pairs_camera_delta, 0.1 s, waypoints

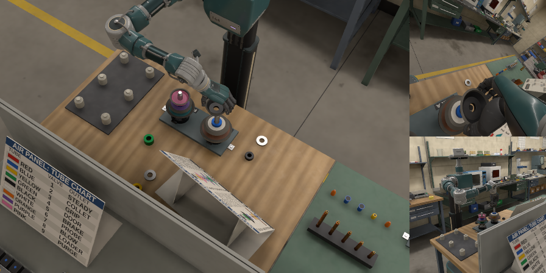R 44 -116 1756, -4 54 84, 100 7 0, 75, tips 15 0 124, 21 90 126, 4 90 125, -13 85 122, -27 86 109. Base. Camera 2506, 4 -52 -85

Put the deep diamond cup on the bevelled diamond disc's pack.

position x=+1 y=+3 z=+1 rotation rx=+0.1 ry=+0.2 rz=+0.2 grip=-15 thumb thumb_x=+0 thumb_y=+19 thumb_z=+0 index index_x=+0 index_y=-10 index_z=+0 middle middle_x=+0 middle_y=-6 middle_z=-1 ring ring_x=+0 ring_y=-2 ring_z=+0 little little_x=+0 little_y=+0 little_z=+0 | base forward=+0 left=+0 turn_left=+0.0
